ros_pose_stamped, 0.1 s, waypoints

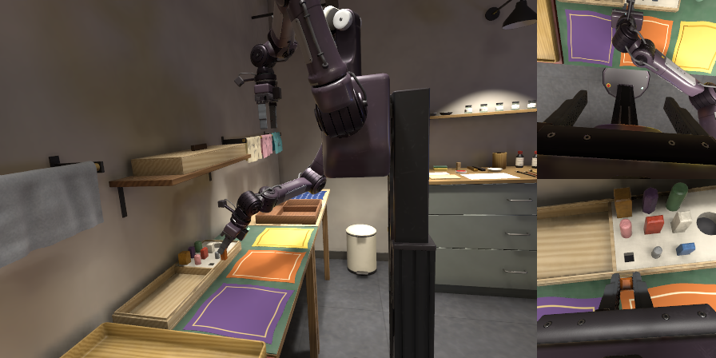R 510 31 101, 58 -1 -82, -2 -100 0, 17. L 307 21 527, 0 0 -100, 0 -100 0, 110. Base. Camera 39 978 519, 28 -95 -17, -96 -27 -7
right_pose: {position: {x: 0.5100, y: 0.0308, z: 0.1011}, orientation: {x: 0.953, y: -0.007, z: 0.302, w: 0.004}}
right_gripper: {position: 0.0170}
left_pose: {position: {x: 0.3071, y: 0.0209, z: 0.5270}, orientation: {x: -1.000, y: 0.000, z: 0.001, w: 0.001}}
left_gripper: {position: 0.1100}
base: {forward: 0.0000, left: 0.0000, turn_left: 0.000}

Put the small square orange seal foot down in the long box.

right_pose: {position: {x: 0.5598, y: 0.0248, z: 0.0959}, orientation: {x: 0.953, y: 0.004, z: 0.304, w: 0.000}}
right_gripper: {position: 0.0000}
left_pose: {position: {x: 0.3070, y: 0.0214, z: 0.5269}, orientation: {x: -1.000, y: 0.000, z: 0.001, w: 0.001}}
base: {forward: 0.0005, left: 0.0001, turn_left: 0.000}
